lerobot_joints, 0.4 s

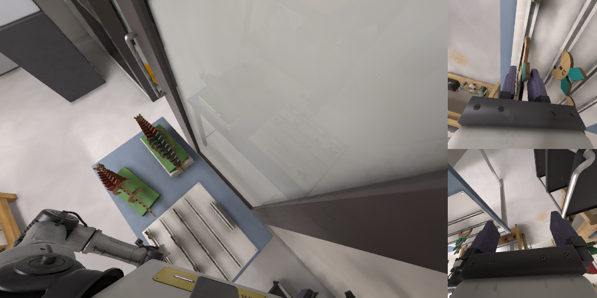R joints -66 21 19 133 -149 87 -139, -23 -370 244, -30 7 -95, -62 -77 14, 94. L joints 3 50 -103 109 4 -64 -27, -42 262 90, -16 11 -98, 82 -54 -19, 24. Torso joints 742. Camera 215 13 980, 36 9 -93, 24 -97 0
{"right_j1.pos": -66.4, "right_j2.pos": 20.6, "right_j3.pos": 18.5, "right_j4.pos": 132.9, "right_j5.pos": -148.5, "right_j6.pos": 87.2, "right_j7.pos": -139.4, "right_grip.pos": 100, "left_j1.pos": 2.8, "left_j2.pos": 50.1, "left_j3.pos": -102.6, "left_j4.pos": 109.2, "left_j5.pos": 3.7, "left_j6.pos": -64.1, "left_j7.pos": -26.7, "left_grip.pos": 25, "t1.pos": 742.5}

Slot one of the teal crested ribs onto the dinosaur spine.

{"right_j1.pos": -66.4, "right_j2.pos": 20.6, "right_j3.pos": 18.6, "right_j4.pos": 132.9, "right_j5.pos": -148.5, "right_j6.pos": 87.2, "right_j7.pos": -139.4, "right_grip.pos": 100, "left_j1.pos": 2.7, "left_j2.pos": 49.8, "left_j3.pos": -102.5, "left_j4.pos": 108.6, "left_j5.pos": 3.7, "left_j6.pos": -63.8, "left_j7.pos": -26.7, "left_grip.pos": 0, "t1.pos": 742.5}
